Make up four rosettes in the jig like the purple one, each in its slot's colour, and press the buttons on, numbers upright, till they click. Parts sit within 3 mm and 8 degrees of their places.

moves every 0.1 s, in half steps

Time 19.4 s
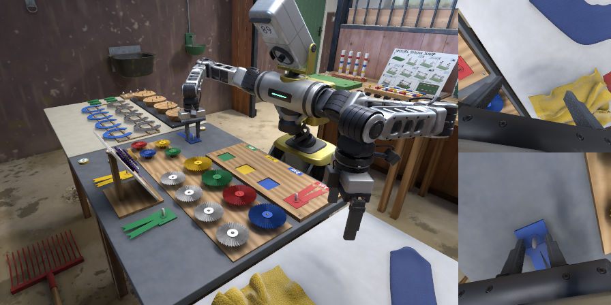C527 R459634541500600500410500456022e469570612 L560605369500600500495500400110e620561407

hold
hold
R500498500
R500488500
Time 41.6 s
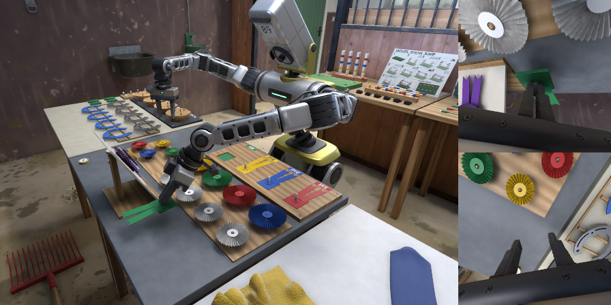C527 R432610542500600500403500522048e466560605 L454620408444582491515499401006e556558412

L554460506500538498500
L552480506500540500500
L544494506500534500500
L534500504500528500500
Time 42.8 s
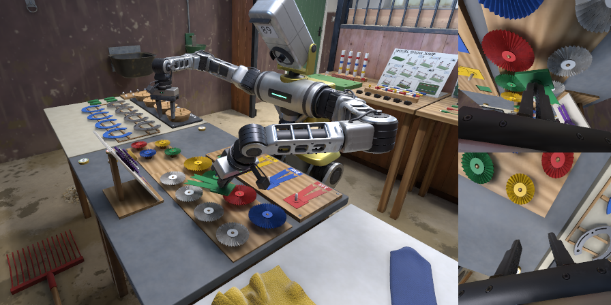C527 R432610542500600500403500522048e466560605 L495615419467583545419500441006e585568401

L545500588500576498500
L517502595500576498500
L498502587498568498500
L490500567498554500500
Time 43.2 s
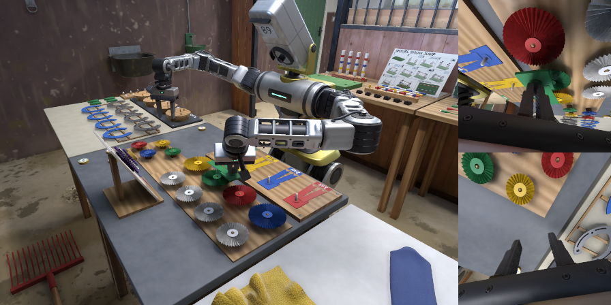C527 R432610542500600500403500522048e466560605 L503615439500583556400500499006e575569403

L487500548500538500500
L490500533502526500500
L488500532502528500500e454496518
L484500544500538500500e440492527
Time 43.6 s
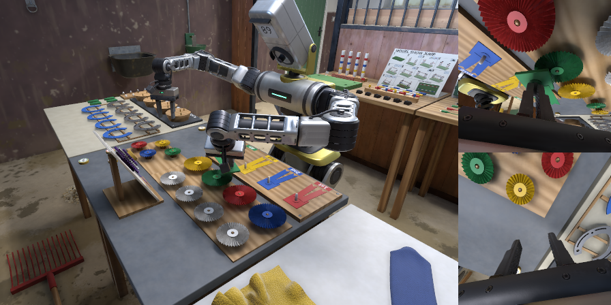C527 R432610542500600500403500522048e466560605 L500615448514582555403500525006e564569406

L478500561498552500500
L476502577498564500500
L476502587500574500500
L477500591500576500500
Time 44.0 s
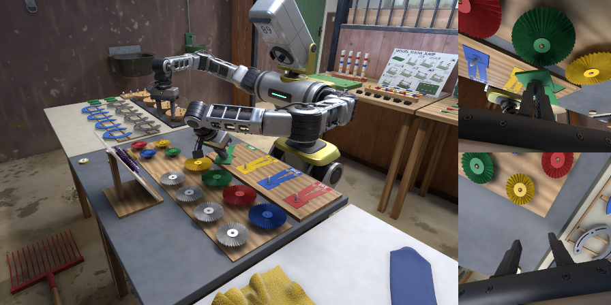C527 R432610542500600500403500522048e466560605 L495615464537583542424500566006e544568419

L482500594500572500500
L492500598500566500500e429484597
L502502588500554500500e447474586
L510500569500540500500e468482561
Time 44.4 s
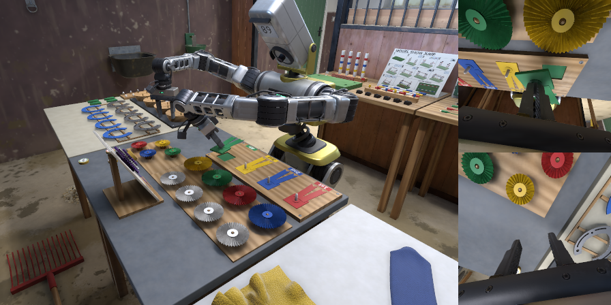C527 R432610542500600500403500522048e466560605 L493615482552582522460501592006e528566439

L513500549502528500500
L512502535502522500500
L513514529500518500500
L515532531500516500500
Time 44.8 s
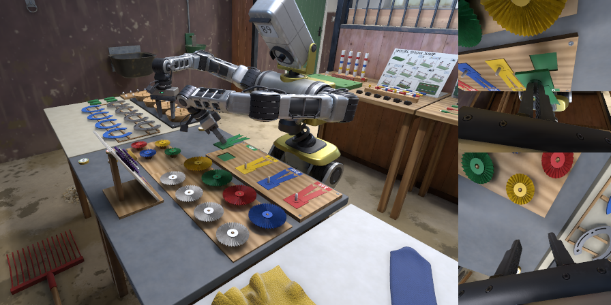C527 R432610542500600500403500522048e466560605 L496616493556582510482500598006e525566446

L513542527500512500500
L507538516500506500500
L501526504
hold
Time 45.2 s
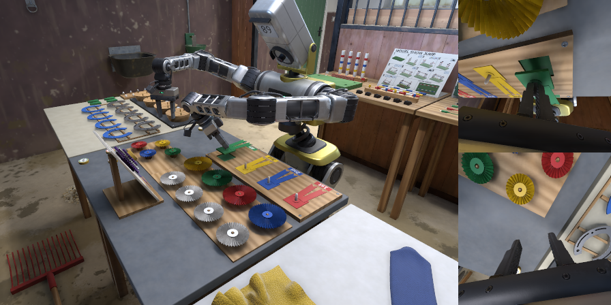C527 R432610542500600500403500522048e466560605 L498624496556582506488500599006e523570448

hold
hold
L500510500504500501500
L502520500508500499500
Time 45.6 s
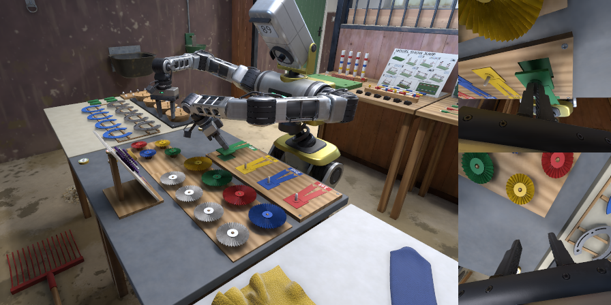C527 R432610542500600500403500522048e466560605 L498624496556582507488500599006e523571448

L502524500509500498500
L500522500509500498500
L500514498
L501506496
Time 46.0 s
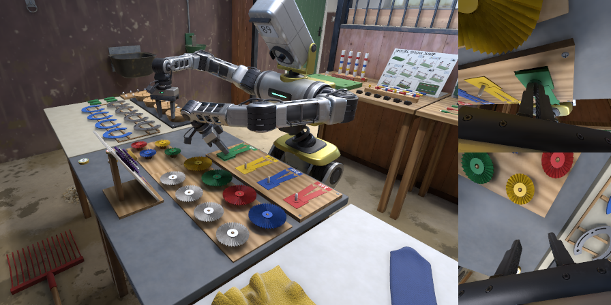C527 R432610542500600500403500522048e466560605 L498629496557581512488494599006e524574447

L499502494
L499502494498500500500
L499504496494500501500
L500508498489500502500
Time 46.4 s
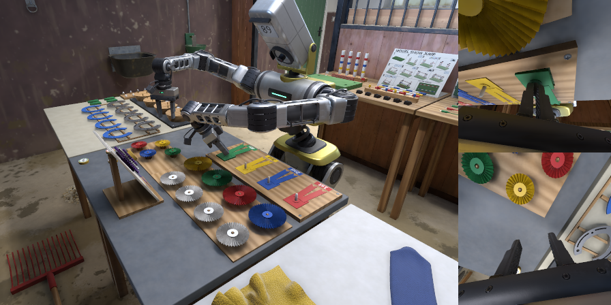C527 R432610542500600500403500523048e466560605 L498630496557581511488495599006e524574447

L500508500489500502500
L500508502
L500504502496500499500
hold
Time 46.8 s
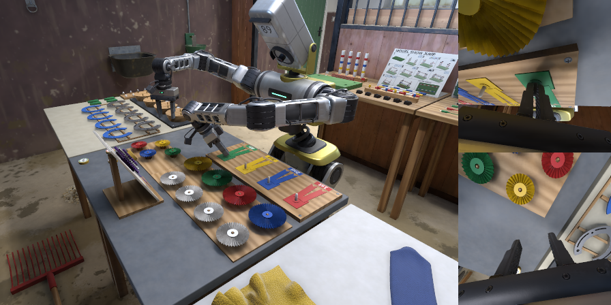C527 R432610542500600500403500522048e466560605 L498631496557582507488500599006e523574448

L500502500
hold
L500502500500500500520
hold
hold
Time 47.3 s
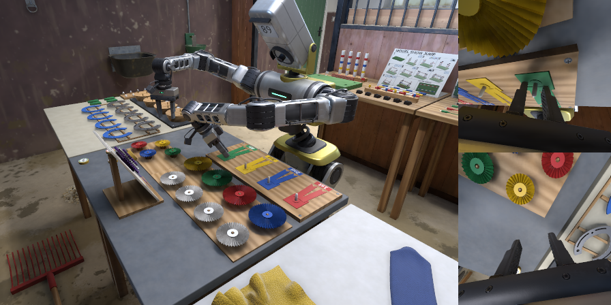C527 R432610542500600500403500522048e466560605 L498631496557582507488500599026e523574448

hold
L500498500
L500486500
L500470500
L503452492e506468491
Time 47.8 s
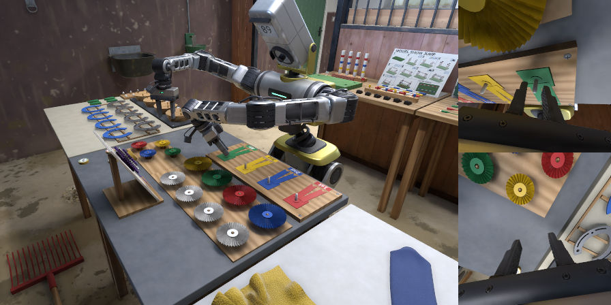C527 R432610542500600500403500522048e466560605 L498628496557582507488500599026e523573448

L506442477500500502515e512460478
L509454443498496512500e531458443
L513474409498494524523
L517490385496492532500
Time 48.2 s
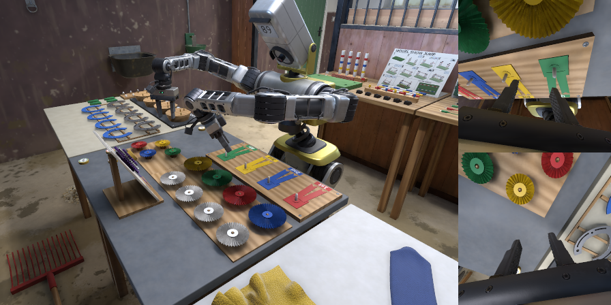C527 R432610542500600500403500522048e466560605 L500619484549587507486500599061e530564436

L519498375494490533519
L518502369491488535500
L518504369491490537520e612484413
L518502369491490537500e615490426
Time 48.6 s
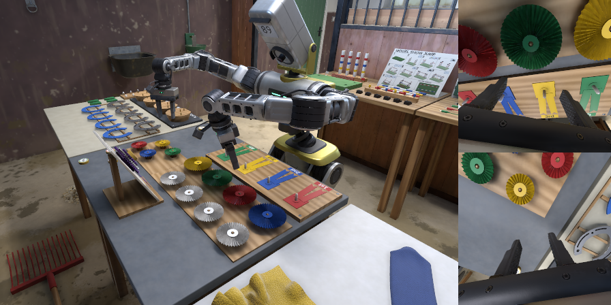C527 R432610542500600500403500522048e466560605 L504619457523597505478500598100e551560415

L518502371491490535510e615498440
L516508383493492527500
L514514403494494519500
L510518435496496511500
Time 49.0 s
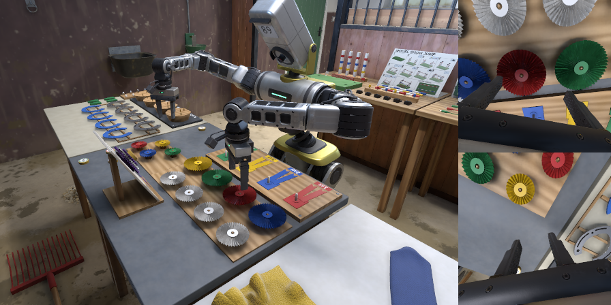C527 R432610542500600500403500522048e466560605 L507620432502600501472500596110e573561404

L507520463497498504500
L503512484
L501504496
hold
hold
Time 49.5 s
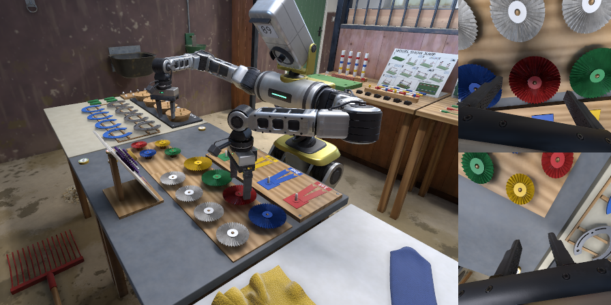C527 R432610542500600500403500522048e466560605 L508623427500600500471500596110e576563403

L500512502
L500526500
L500534500
L500532500
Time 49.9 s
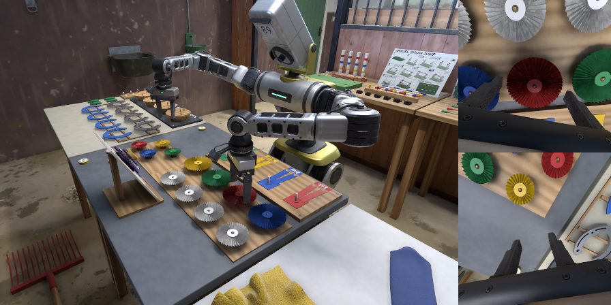C527 R432610542500600500403500522048e466560605 L508627427500600500471500596110e576565403

L500520500
L500510500500500500491
L500504500
hold
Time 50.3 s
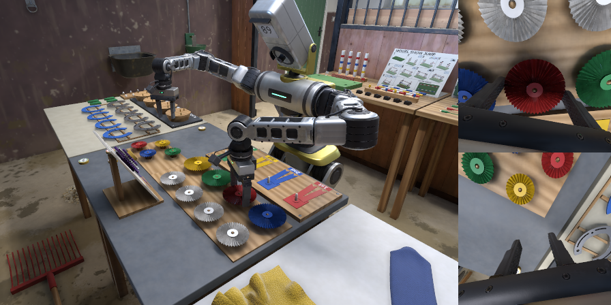C527 R432610542500600500403500522048e466560605 L508630427500600500471500596103e575566403

hold
L500500500
L500488500
L502472500
L510454500
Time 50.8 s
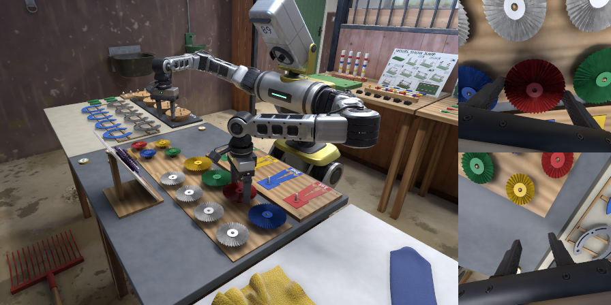C527 R432610542500600500403500522048e466560605 L508628427500600500471500596103e576565403

L525450498
L560460495
L595476493e593492491
L620490492e619504496
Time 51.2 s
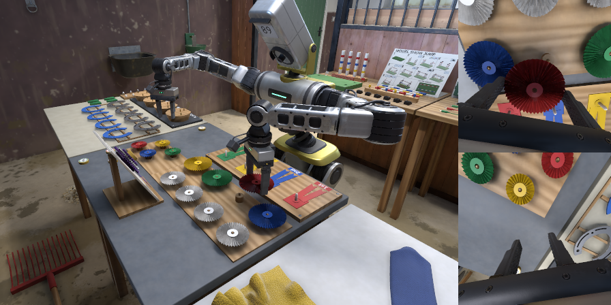C527 R432610542500600500403500522048e466560605 L523619426499600500471500596103e588563401

L628500491e631518504
L621508492
L605514495
L572518495
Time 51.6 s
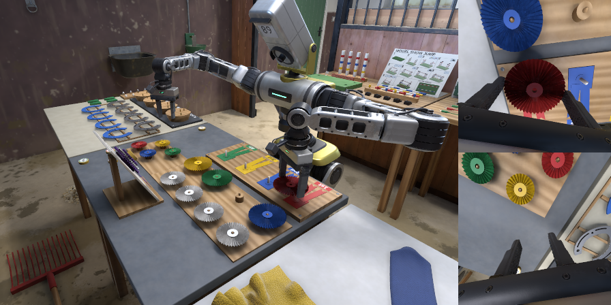C527 R432610542500600500403500522048e466560605 L546620424499600500471500596103e615568404

L539520497
L516514499
hold
hold
hold
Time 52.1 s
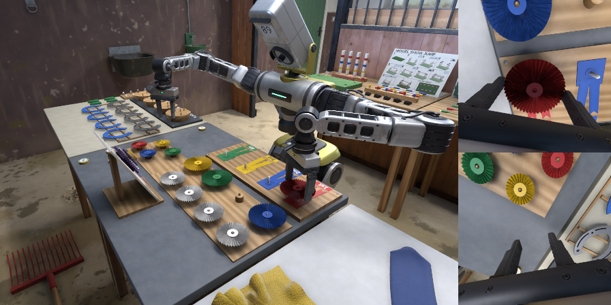C527 R432610542500600500403500522048e466560605 L551623424500600500471500596103e621570406

L503510494
L508520489
L507528493
L502530498
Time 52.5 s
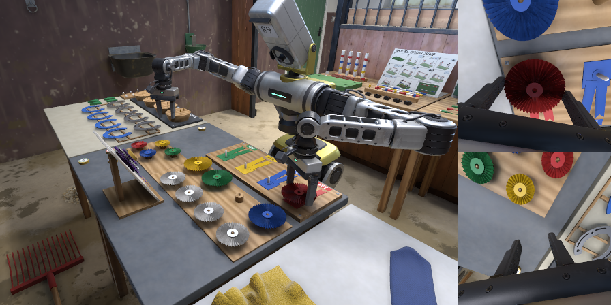C527 R432610542500600500403500522048e466560605 L552626423500600500471500596103e622572406

L500530500
L500536500
L500532498
L500528498500500500506
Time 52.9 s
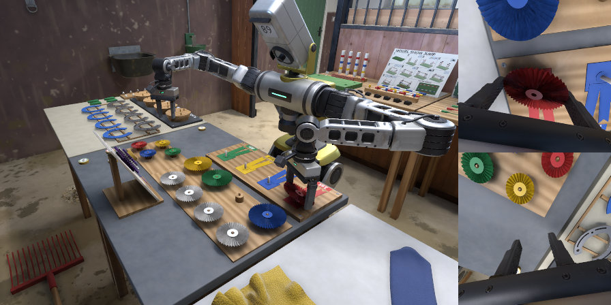C527 R432610542500600500403500522048e466560605 L552629423499600500472500596104e622572406

hold
hold
hold
L500498500
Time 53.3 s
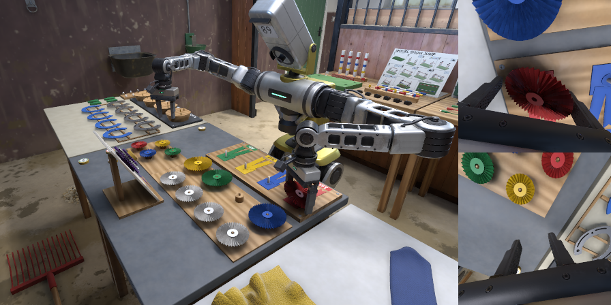C527 R432610542500600500403500522048e466560605 L552633423499600500472500596110e622573406

hold
hold
L500500500
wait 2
L500498500
L500496500
L500492502504500503500
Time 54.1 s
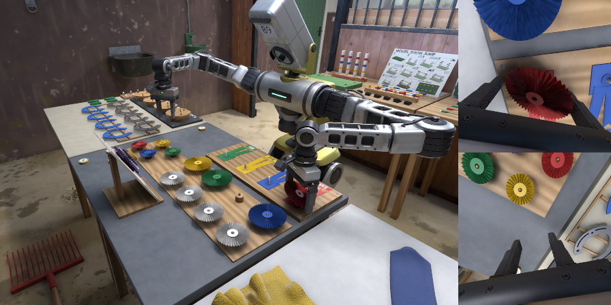C527 R432610542500600500403500522048e466560605 L552632423499600500471500596110e622573406

L502490502507500505500
L502488502511500508500
L500488502514502511500
L502488502516502513500
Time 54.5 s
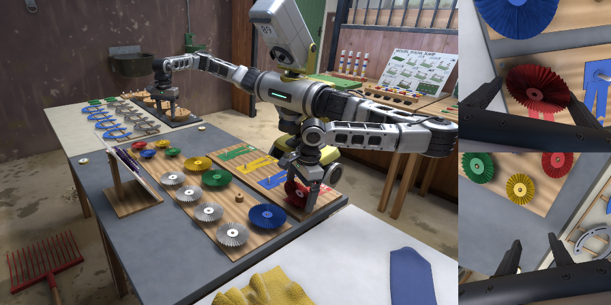C527 R432610542500600500403500522048e466560605 L552630423495600506472493596110e627574408

L502488502518502513500
L502488500518502513500
L502492500516502513500
L502496500514502513500
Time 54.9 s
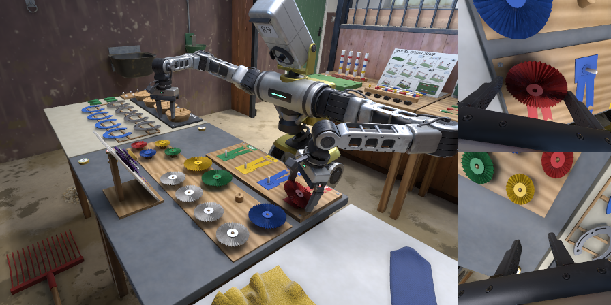C527 R432610542500600500403500522048e466560605 L552628423485597519475478594110e634575412

L502498500512500510500
L502498500509500506500
L502500500506502503500
hold
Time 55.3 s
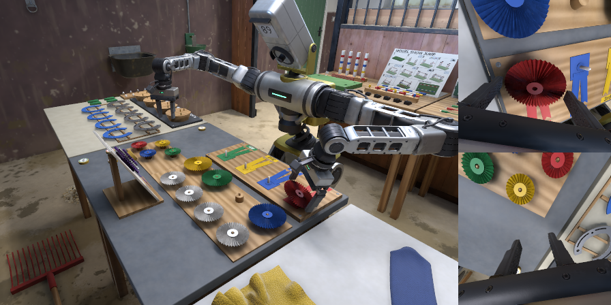C527 R432610542500600500403500522048e466560605 L553627423479594527478469592110e636576414

L500500500502500500500
L500500500
hold
L500500500500500500491
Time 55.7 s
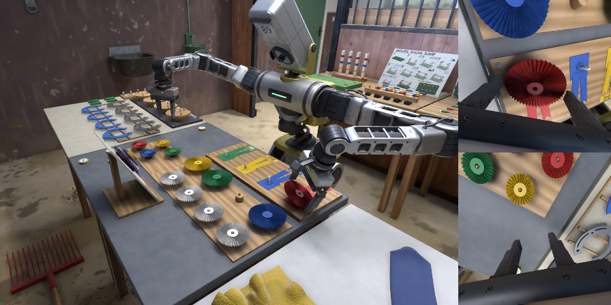C527 R432610542500600500403500522048e466560605 L553627423479594528478468592110e637576414

hold
hold
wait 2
L500498500
L500496500
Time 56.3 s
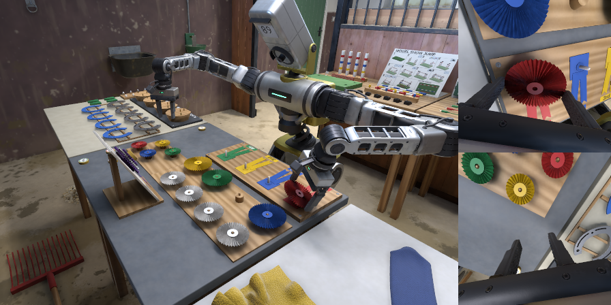C527 R432610542500600500403500522048e466560605 L553627423479594528478468592103e637576414

L500492500497500493500
L500488500494500489500
L498486500491500482500
L500486502490500478500
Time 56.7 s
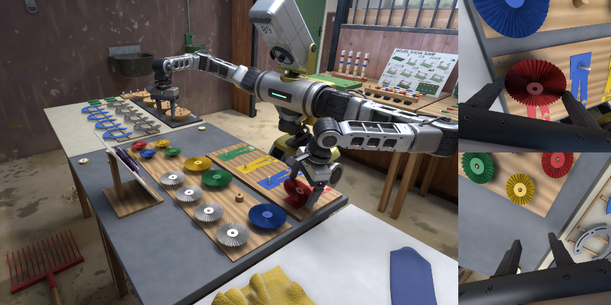C527 R432610542500600500403500522048e466560605 L553624423488597523475475593103e633575412

L498488502488500475500
L496492501487502473500
L496496501487502471500e440474473
L498498502489500472500
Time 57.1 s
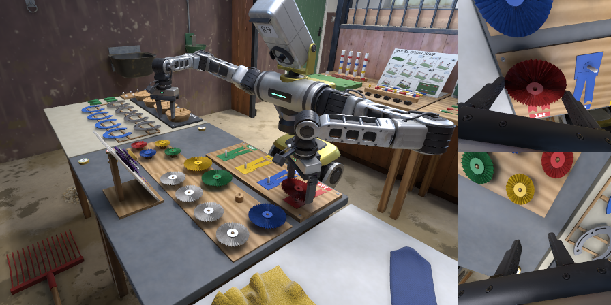C527 R432610542500600500403500522048e466560605 L552623424508599514472489595103e620571406

L498498502488500475500
L497500504490500478500
L498500502493500484500
L500500500496500489500
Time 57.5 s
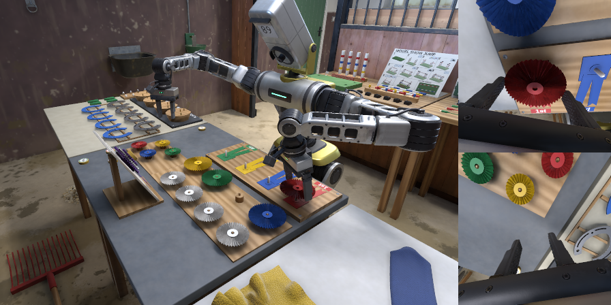C527 R432610542500600500403500522048e466560605 L552623424522597507471500596103e610567403

hold
hold
L500512502502500500500
L500524502504500503500
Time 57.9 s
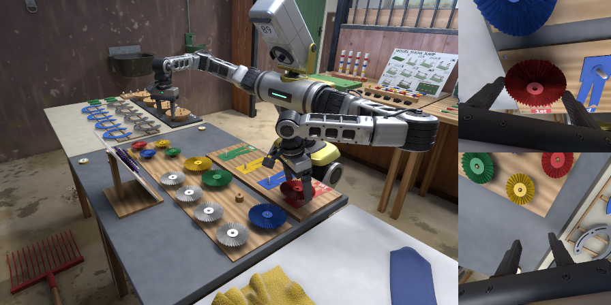C527 R432610542500600500403500522048e466560605 L552624424524597508471500596103e608567402

L500530500
L500530500
L500528500
L500526500
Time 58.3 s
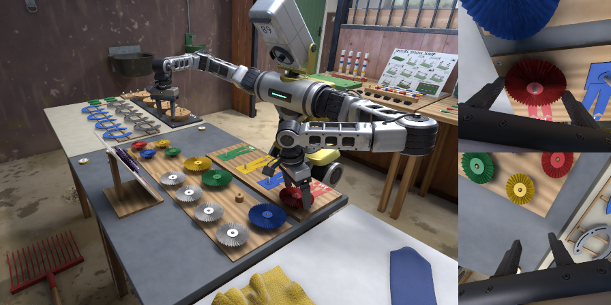C527 R432610542500600500403500522048e466560605 L552630424523597508471499596103e609570402

L500518500
L500510500500500500507
hold
hold
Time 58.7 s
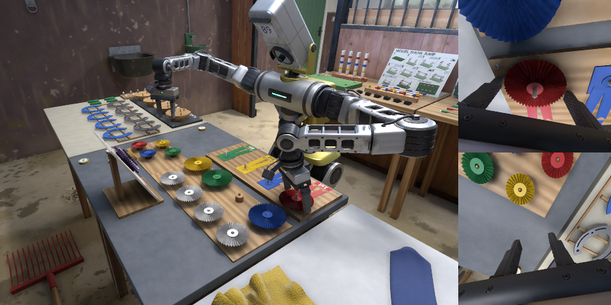C527 R432610542500600500403500522048e466560605 L552632424523597508471499596110e609570402

hold
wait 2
L500486500
L500470500
L495452495
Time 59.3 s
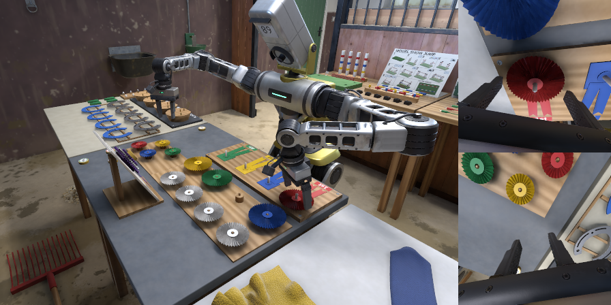C527 R432610542500600500403500522048e466560605 L552628424523597508471499596110e609570402

L486442487500496500500
L470452476497478506500e492478501
L457472468494458511500
L460488466494454511500
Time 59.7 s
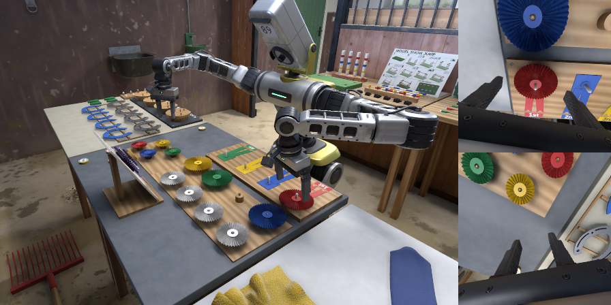C527 R432610542500600500403500522048e466560605 L545619419516598510452499588110e608566402

L467496471494458509500
L473498479495466507500
L475500479493468507500
L467502469490456508500
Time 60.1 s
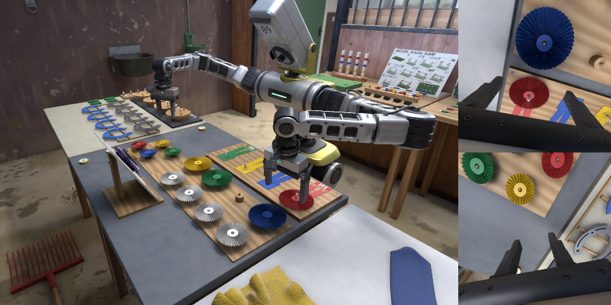C527 R432610542500600500403500522048e466560605 L539619413508599508430500571110e606566402

L455504459486444510500
L450508454486444510500
L451512456486454508500e472492497
L465516467493472505500e476494498
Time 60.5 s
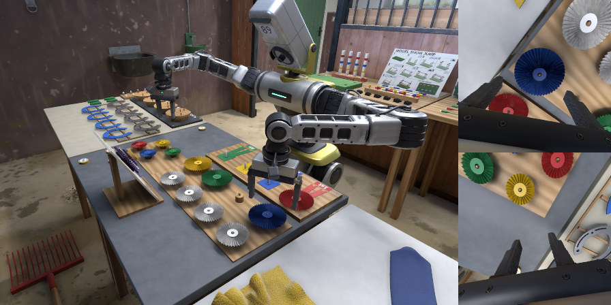C527 R432610542500600500403500522048e466560605 L528621404500600500409500541110e601565401

L477518480498490502500e480498498
hold
L496504497
hold
hold
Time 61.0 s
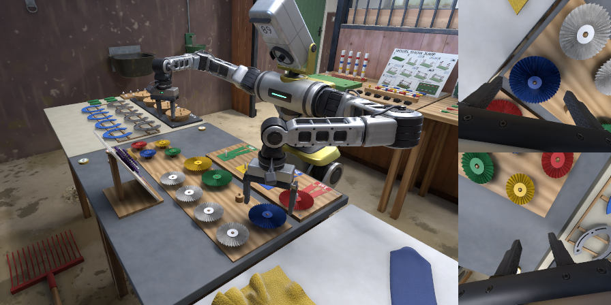C527 R432610542500600500403500522048e466560605 L526623402500600500408500539110e598565401

L500514500
L500526500
L500532500
L500530500
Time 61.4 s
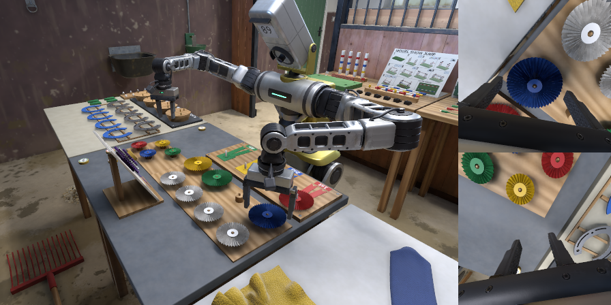C527 R432610542500600500403500522048e466560605 L526628402500600500408500539110e598566401

L500522500
L500510500500502500491
hold
hold
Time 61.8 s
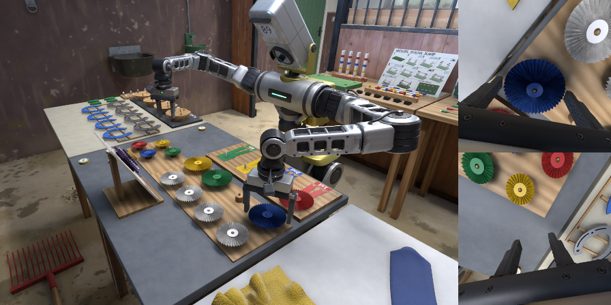C527 R432610542500600500403500522048e466560605 L526631402500600500408500540110e598567401

L500500500
hold
hold
L500498500
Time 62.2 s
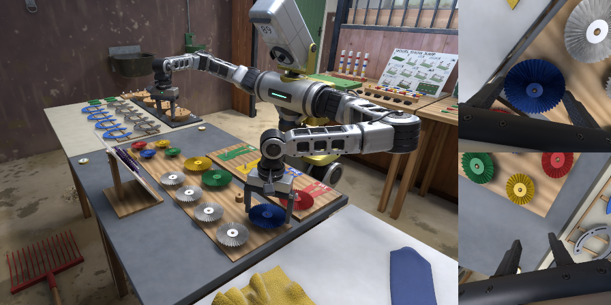C527 R432610542500600500403500522048e466560605 L526631402500600500408500540102e598567401

L500490500
L500476500
L501460504
L502452513
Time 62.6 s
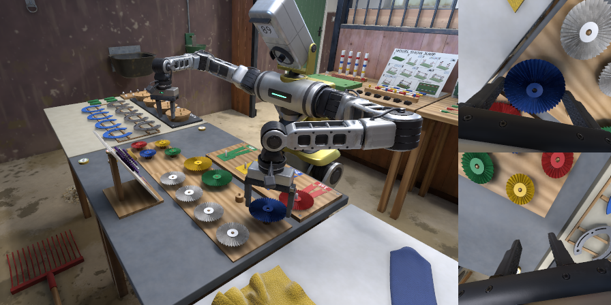C527 R432610542500600500403500522048e466560605 L526624403500600500408500540102e598566401

L505460540
L510472569
L513486594
L514494610e489484502
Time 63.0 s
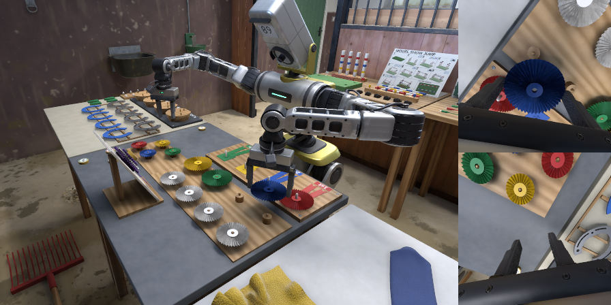C527 R432610542500600500403500522048e466560605 L529619419500600500408500540102e599564401

L517502617500500500500
L517504615
L514510602
L511514583
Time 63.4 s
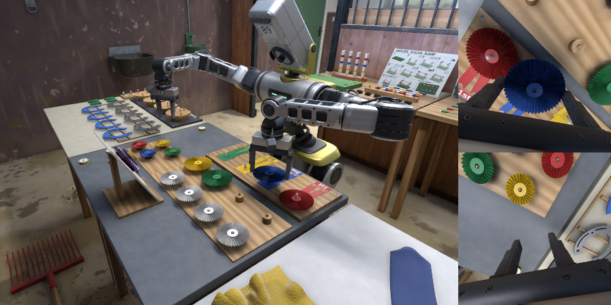C527 R432610542500600500403500522048e466560605 L532621442500600499408500540102e593561402

L508518554
L505518529
L502512513
hold
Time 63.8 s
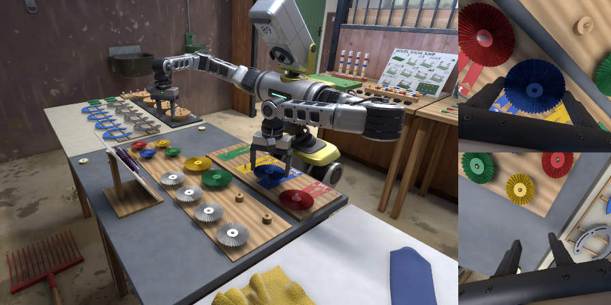C527 R432610542500600500403500522048e466560605 L533623448500600499408500540102e588561402

hold
hold
L498512498
L498522498
L500528500
